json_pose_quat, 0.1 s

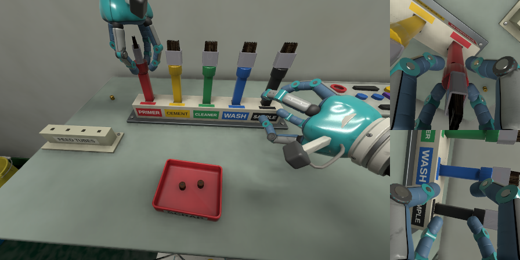R 401 -84 108, 78 56 -27, 56 -45 70, 49, tips 0 -31 123, 31 0 123, 0 31 123, -31 0 123. L 443 203 145, 0 1 -100, -100 2 0, 36, tips 0 25 123, 25 0 123, 0 -24 123, -25 0 123. Base. Head 12 46. Camera 155 17 268, 68 15 -72, 22 -98 0
{"right": {"position": [0.401, -0.084, 0.108], "rotation": [0.058, 0.601, 0.523, 0.602], "gripper": 0.049, "thumb": [0.000, -0.031, 0.123], "index": [0.031, 0.000, 0.123], "middle": [0.000, 0.031, 0.123], "ring": [-0.031, 0.000, 0.123]}, "left": {"position": [0.443, 0.203, 0.145], "rotation": [0.005, -0.701, 0.714, 0.002], "gripper": 0.036, "thumb": [0.000, 0.025, 0.123], "index": [0.025, 0.000, 0.123], "middle": [0.000, -0.024, 0.123], "ring": [-0.025, 0.000, 0.123]}, "base": [0.000, 0.000, 0.000], "head": [0.218, 0.802]}

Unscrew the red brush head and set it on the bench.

{"right": {"index": [0.032, 0.000, 0.123]}, "left": {"position": [0.443, 0.203, 0.144], "rotation": [0.005, -0.707, 0.707, 0.002], "gripper": 0.028, "thumb": [0.000, 0.021, 0.123], "index": [0.020, 0.000, 0.123], "middle": [0.000, -0.019, 0.123], "ring": [-0.020, 0.000, 0.123]}}
